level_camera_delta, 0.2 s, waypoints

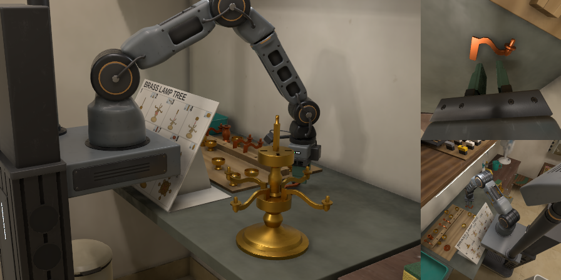R 252 488 1335, 3 100 6, 41 -6 91, 22. Base. Camera 533, 0 28 96, 100 -1 0

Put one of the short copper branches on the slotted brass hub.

R492499510497453501512 B500500500
